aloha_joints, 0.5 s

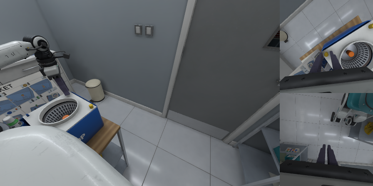R joints 115 64 -88 117 -68 105 -127, 361 -280 310, 0 2 -100, -6 100 2, 9. L joints 79 104 -75 85 -88 94 -40, 277 660 194, 1 0 -100, -36 -93 0, 32. Torso joints 389. Base. Head 34 40. Camera 140 48 567, 63 43 -65, 56 -83 0
[1.382, 1.813, -1.312, 1.486, -1.530, 1.640, -0.692, 0.25, 2.007, 1.122, -1.539, 2.050, -1.186, 1.841, -2.219, 0.07, 0.389, 0.000, 0.000, 0.000, 0.599, 0.701]

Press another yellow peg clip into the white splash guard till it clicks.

[1.404, 1.780, -1.150, 1.446, -1.566, 1.821, -0.698, 0.25, 2.007, 1.122, -1.539, 2.050, -1.187, 1.840, -2.219, 0.07, 0.389, 0.000, 0.000, 0.000, 0.598, 0.701]
